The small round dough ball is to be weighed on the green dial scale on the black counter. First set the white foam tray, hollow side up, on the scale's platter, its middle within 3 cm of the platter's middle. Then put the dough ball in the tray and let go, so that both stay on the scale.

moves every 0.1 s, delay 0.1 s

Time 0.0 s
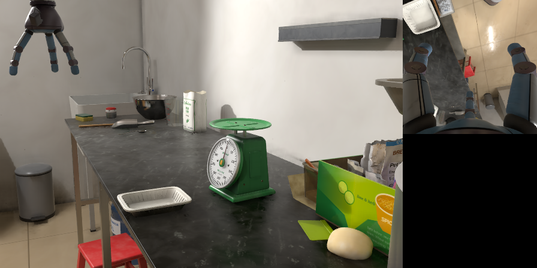C512 R405507509500600500407500537142t500418647i571541647m429541647e398446485

hold
R503500499500500498500t500506500i495497500m505497500
R507500498499499495500t500512500i490494500m510494500
R512499495498498491500i490494500m510494500
R517498493497497487500t500509499i491495499m509495499
R522496491496496484500t500506500i491495500m509495500
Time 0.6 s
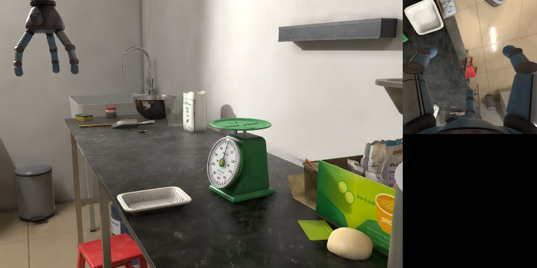C512 R407507508505600499407505536127t500428647i562536647m438536647e398446484

R526493491495495481500t500506500i490495500m510495500
R528490491495495479500t500506500i490494500m510494500
R529486491494495477500t500507500i490494500m510494500
R529483491494495477500t500507500i490494500m510494500
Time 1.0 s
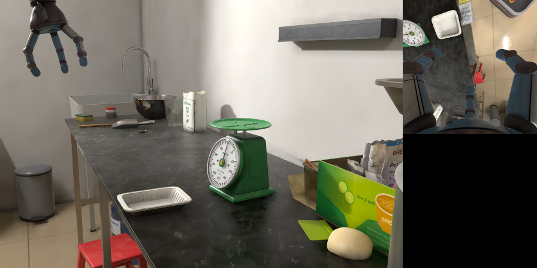C512 R416505505525597495408525531105t500436647i551530647m449530647e395446484

R528480492494494477500t500508500i490494500m510494500
R526477493495494477500t500508500i490494500m510494500
R525474494495494477500t500509500i490494500m510494500
R523472494495495477500t500509500i489494500m511494500
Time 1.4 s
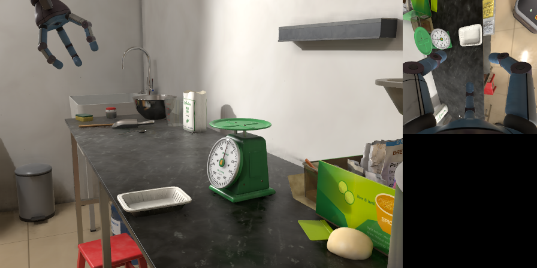C512 R426499502550586491417550522082t500445647i540523647m460523647e390446483

R522469495495495477500t500509500i489494500m511494500
R519467496495495477500t500512500i489494500m511494500
R517466497495495478500t500512500i495497500m505497500
R514467498495496480500t500512500i495497500m505497500
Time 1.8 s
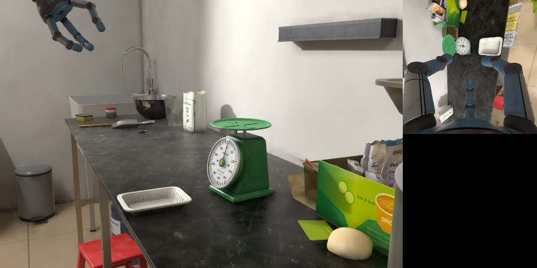C512 R434489500571570490432572514055t500457647i528516647m472516647e386446482

R511471499496497483500t500512500
R508476500497497486500t500503499i493496498m507496498
R505480500498498489500t500512496i482490492m518490492
R503486499498499492500t500504500i500499500m500499500
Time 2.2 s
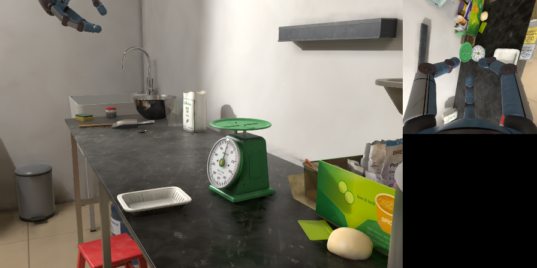C512 R439478499584553490448585507038t500470647i523513647m477513647e383446481

Rt500508499i494497498m506497498
Rt500499502i509505504m491505504
hold
Rt500497501
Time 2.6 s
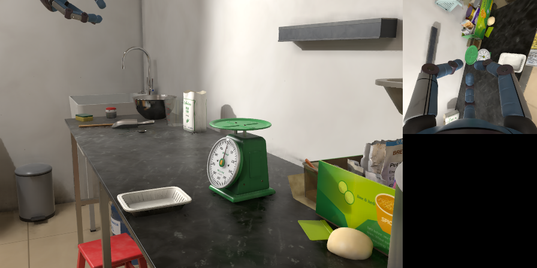C512 R440475499588547490453588505024t500477645i516509644m484509644e382446481

hold
hold
R500502500
R500505500
R500509500e500509499
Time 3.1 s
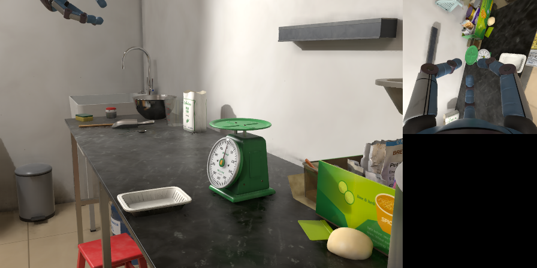C512 R440475499588547489453588505035t500474646i522513647m478513647e382446481

R500514501e500513499
R500518501e500518499
R500522500e500522499
R500526500e500525498
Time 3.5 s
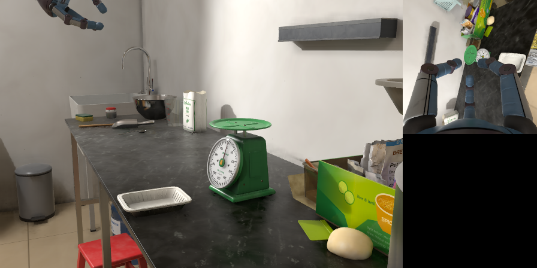C512 R440479499588547489454588505035t500474646i522513647m478513647e382450481

R500530500e501527498
R500533500e502529499
R500535500e502529498
R500535500e502529498
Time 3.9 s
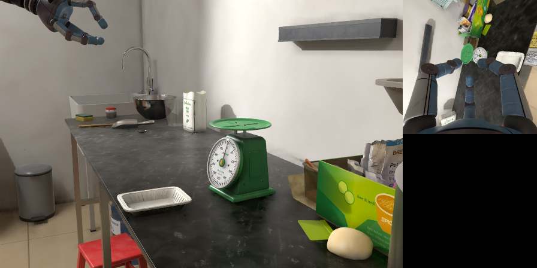C512 R440488499588547489453588505035t500474646i522513647m478513647e382459481

R500533500e501529499
R500533500e501529499
R500531500e500529499
R500533500e501529499
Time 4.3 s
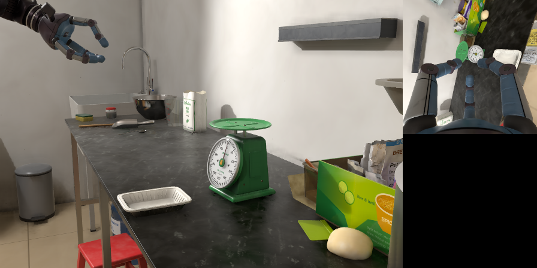C512 R440497499587548490452588505035t500474646i522513647m478513647e382469481

R500532500e501529499
R500532500e501529499
R500532500e501529499
R500532500e501529499
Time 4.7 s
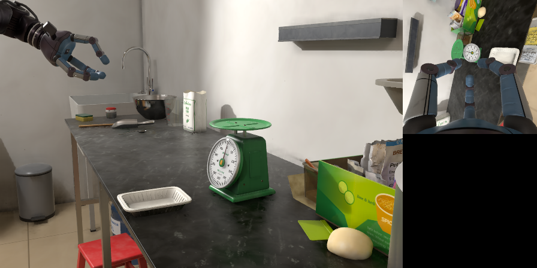C512 R440508499587548490452587505035t500474646i522513647m478513647e382479481

R500533500e501529499
R500531500e500529499
R500531500e500529499
R500532500e500529499
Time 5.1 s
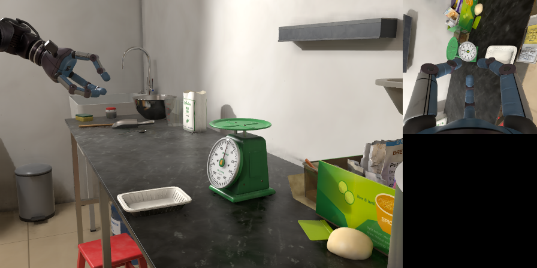C512 R440519499587549490452587505035t500474646i522513647m478513647e383489481

R500533500e501529499
R500533500e501529499
R501533500e501529499
R500531500e500529499
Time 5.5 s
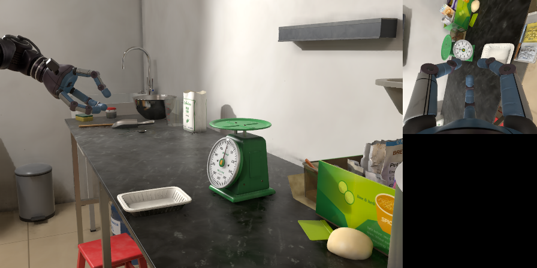C512 R440528499587549490452587505035t500474646i522513647m478513647e383499481

R500531500e500529499
R500532500e500529499
R500532500e501529499
R500532500e500529499
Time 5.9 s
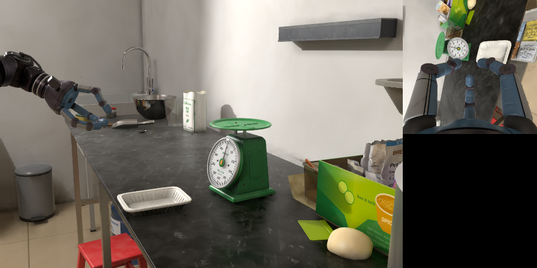C512 R440539499587548490452588505035t500474646i522513647m478513647e382509481

R500532500e500529499
R500532500e501529499
R500532500e501529499
R500532500e500529499
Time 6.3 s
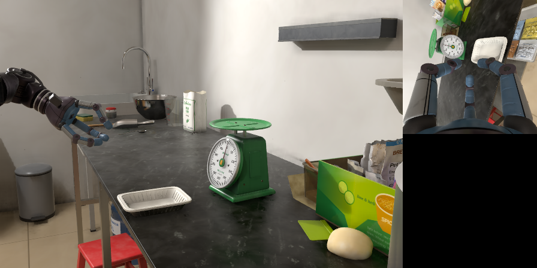C512 R440549499587548490452587505035t500474646i522513647m478513647e383519481

R500532500e500529499
R500531500e500529499
R500531500e500529499
R500531500e500529499
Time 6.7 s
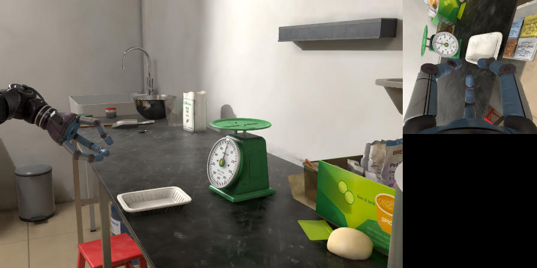C512 R440559499587548490452588505035t500474646i522513647m478513647e383529481

R500530500e500529499
R500527500e499529499
R500523500e499526499
R500518500e499520499
